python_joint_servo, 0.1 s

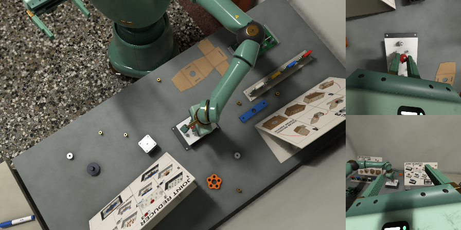R joints 111 44 -49 135 -131 70 20, 440 -32 520, 60 78 -14, 79 -57 22, 110. L joints 106 60 -101 85 -105 83 -61, 581 371 100, 10 -19 -98, -86 -50 1, 20. Torso joints 203. Base. Camera 806 327 1241, -22 -4 -98, -18 98 0
right.servo_j([1.944, 0.772, -0.848, 2.360, -2.292, 1.224, 0.357])
right.gripper.move(0.110)
left.servo_j([1.847, 1.054, -1.771, 1.481, -1.825, 1.452, -1.072])
left.gripper.move(0.020)
torso.move(0.203)
base.move(0.000, 0.000, 0.000)

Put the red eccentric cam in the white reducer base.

left.servo_j([1.845, 1.067, -1.773, 1.486, -1.828, 1.447, -1.086])
left.gripper.move(0.009)
